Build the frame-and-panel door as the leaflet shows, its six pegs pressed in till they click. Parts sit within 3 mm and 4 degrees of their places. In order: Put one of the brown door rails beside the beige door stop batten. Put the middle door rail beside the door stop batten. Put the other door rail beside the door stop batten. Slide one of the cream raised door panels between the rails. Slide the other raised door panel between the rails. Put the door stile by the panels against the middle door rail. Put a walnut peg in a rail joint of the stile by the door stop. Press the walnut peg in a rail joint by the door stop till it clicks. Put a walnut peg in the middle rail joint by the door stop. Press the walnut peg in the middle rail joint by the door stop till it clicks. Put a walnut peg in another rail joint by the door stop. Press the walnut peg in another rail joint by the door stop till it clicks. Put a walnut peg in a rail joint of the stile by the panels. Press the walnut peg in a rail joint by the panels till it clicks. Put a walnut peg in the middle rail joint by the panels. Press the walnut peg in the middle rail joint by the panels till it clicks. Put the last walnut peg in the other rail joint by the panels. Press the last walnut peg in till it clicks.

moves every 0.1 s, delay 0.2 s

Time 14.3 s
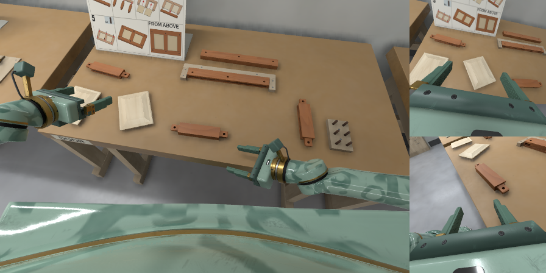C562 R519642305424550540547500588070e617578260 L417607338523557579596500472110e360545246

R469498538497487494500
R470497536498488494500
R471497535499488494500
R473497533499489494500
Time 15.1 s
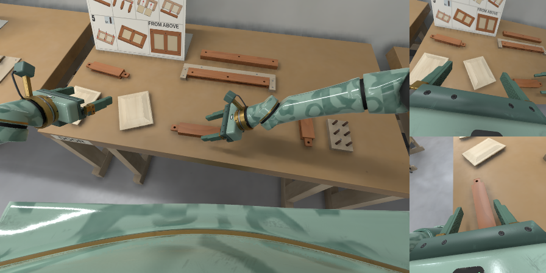C562 R495640332423562512516500599070e584557302 L417607337523557579596500472110e360545246

hold
hold
R494510500
R488520500
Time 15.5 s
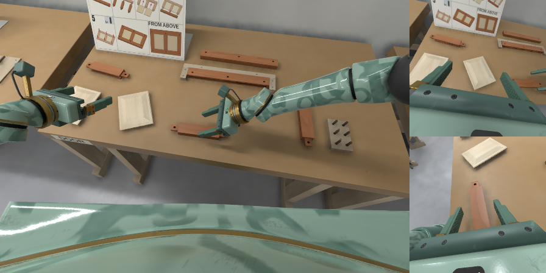C562 R493640334423563511515500599070e583556304 L417607337523557579596500472110e360545246

R486524499
R490521500
R495514500
hold
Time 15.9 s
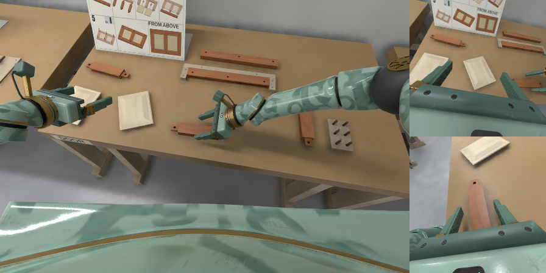C562 R489648334423563511514501599070e577564303 L417607337523557579596500472110e360545246

R500499500
R500499499500500500460
R500500499500500500460
R500500500500500500460
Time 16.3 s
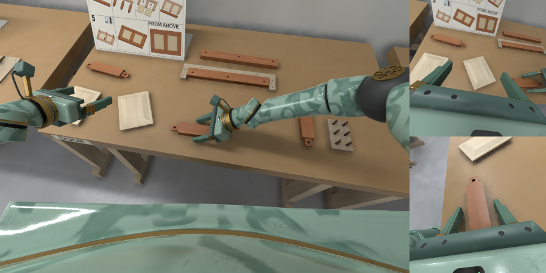C562 R488650334423563511515500599070e576565302 L417607337523557579596500472110e360545246

hold
hold
R500499499500500500460
R500499499500500500490
R500499500500500500490
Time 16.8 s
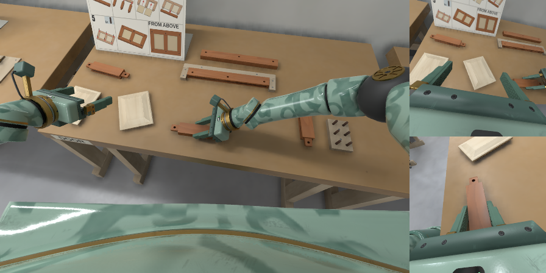C562 R488650334423563511515500599041e576565302 L417607337523557579596500472110e360545246

R500500500500500500490
hold
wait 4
R501485500
R501470500
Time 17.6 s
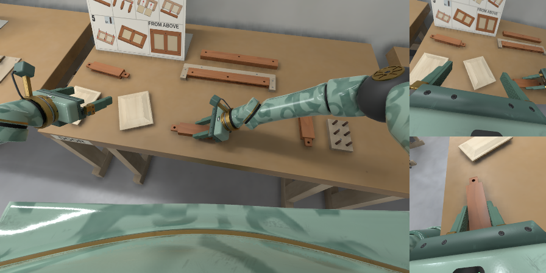C562 R488650334423563511515500599041e576565302 L417607337523557579596500472110e360545246

R501462500
R500466499
R500478500
hold
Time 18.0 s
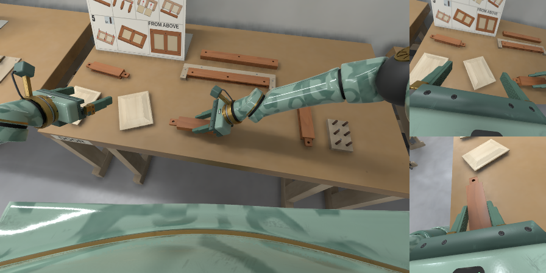C562 R488637334423563511515500599041e579554305 L417607338523557579596500472110e360545246

hold
hold
hold
B503502498
B508506494
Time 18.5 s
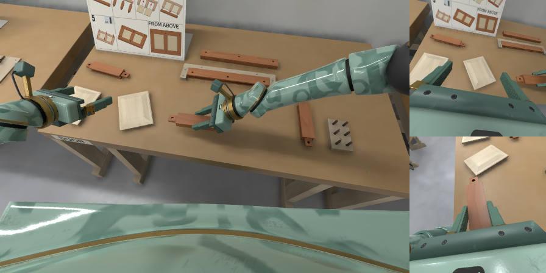C562 R488635334423563511514501599041e580552305 L417607337523557579596500472110e360545246

B514510489
B520513485
B524515482
B526517480
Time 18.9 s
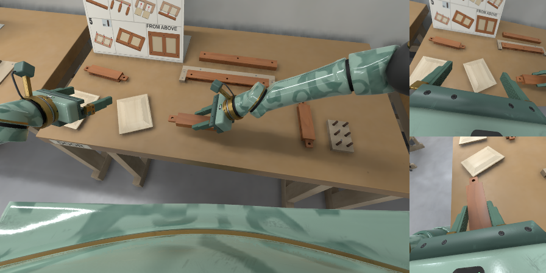C562 R488635334423563511515500599041e580552306 L417607338523557579596500472110e360545246

B528518478
B528519478
B527518480
B524516482
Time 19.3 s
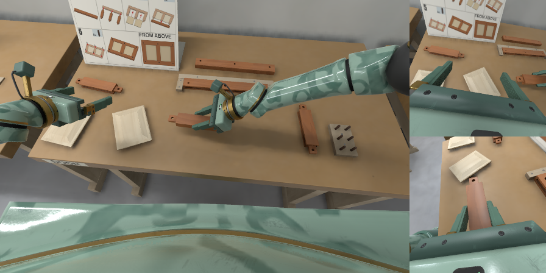C562 R488635334423563511514500599041e580552305 L417607337523557579596500472110e360545246

B520513485
B515510488
B509506493
hold
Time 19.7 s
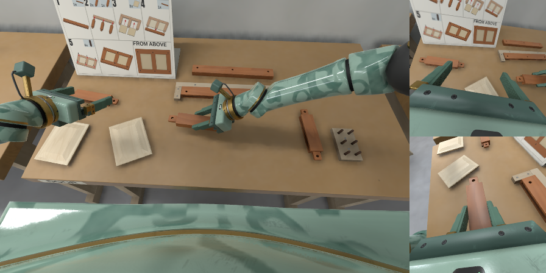C562 R488635334423563511514501599041e580552305 L417607337523557579596500472110e360545246

hold
R498500500501508500500
R495503503501516500500
R493504505500520500500
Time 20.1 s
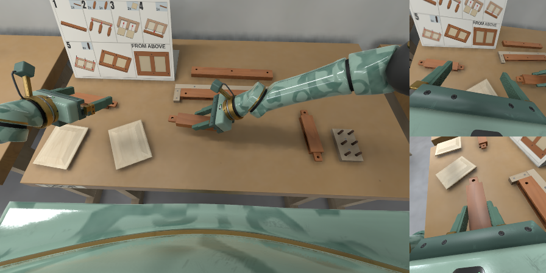C562 R488635334424563514518500598041e580553305 L417607338523557579596500472110e359545246

R494503505500520500500
R495503504501520500500
R494503503501520500500
R494504504500520500500
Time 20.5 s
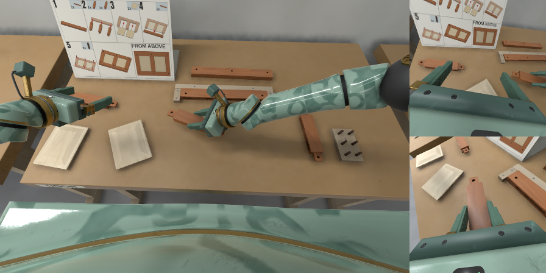C562 R485637336431563535545500589041e581561302 L417607337523557579596500472110e360545246

R494504504500520500500
R494503504501520500500
R494503504501521500500
R494503504500520500500
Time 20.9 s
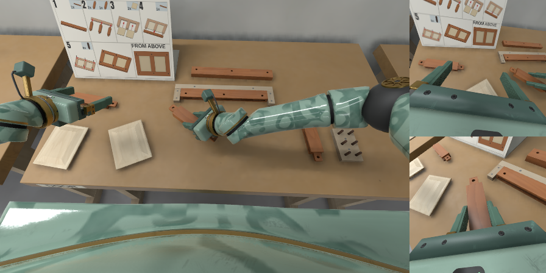C562 R483639338444563554569500572041e578572298 L417607337523557579596500472110e360545246

R494503504500520500500
R494503504501520500500
R494503504501520500500
R495503503501520500500
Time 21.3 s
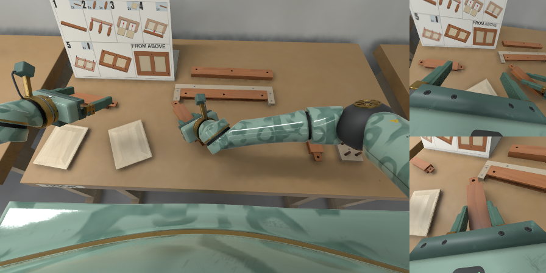C562 R481640340461563567587500549041e569581294 L417607337523557579596500472110e360545246

R495503503500520500500
R494503503500520500500
R494503504500520499500
R494503504501520499500
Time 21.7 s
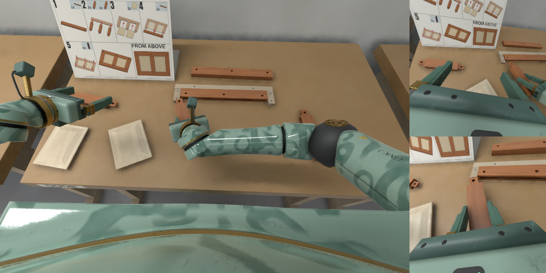C562 R478642341482563575597501522041e557589289 L417607337523557579596500472110e360545246

R495503503501518500500
R497501501501511500500
R499500500
R500499500500500500500
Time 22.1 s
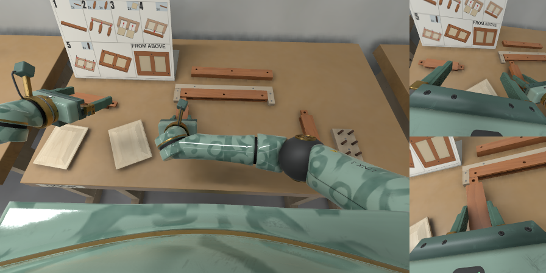C562 R477643343501563578600500498041e545593284 L417607337523557579596500472110e360545246

hold
hold
hold
hold
hold
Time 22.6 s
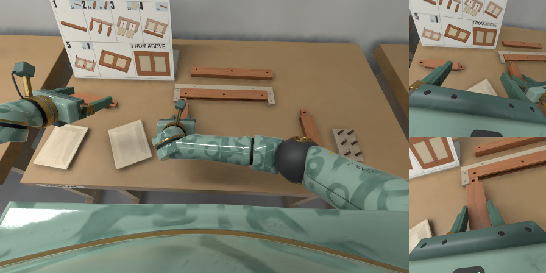C562 R476643343501563578600500498041e544593284 L417607337523557579596500472110e360545246

hold
R502507504500501500500
R504514509500502500500
R503516509
R501513508
R501508508
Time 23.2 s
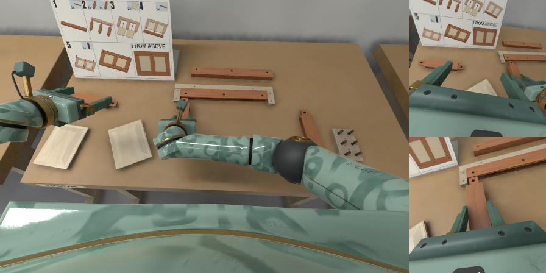C562 R477647345503563578600500497041e542592284 L417607337523557579596500472110e360545246

R501503509
R501500510
R501499512
R501499514
